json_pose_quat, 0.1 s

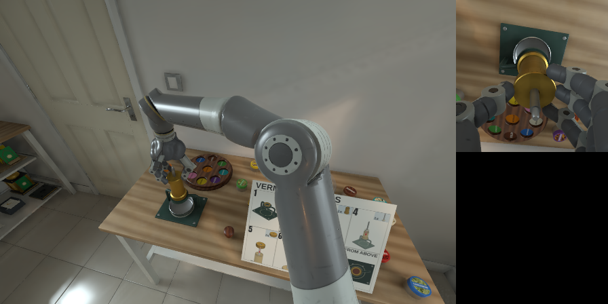R 488 445 215, 2 2 -100, -1 100 2, 52, tips 0 -35 176, 30 27 176, 0 40 179, -30 27 177. Base. Camera 25 170 723, 77 12 -62, 15 -99 0
{"arm": {"position": [0.488, 0.445, 0.215], "rotation": [0.011, -0.007, 1.000, 0.010], "gripper": 0.052, "thumb": [0.000, -0.035, 0.176], "index": [0.030, 0.027, 0.176], "middle": [0.000, 0.040, 0.179], "ring": [-0.030, 0.027, 0.177]}, "base": [0.000, 0.000, 0.000]}

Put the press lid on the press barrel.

{"arm": {"position": [0.485, 0.445, 0.214], "rotation": [0.013, 0.204, 0.979, 0.008], "gripper": 0.038, "thumb": [0.000, -0.018, 0.171], "index": [0.030, 0.024, 0.175], "middle": [0.000, 0.018, 0.174], "ring": [-0.030, 0.022, 0.175]}}
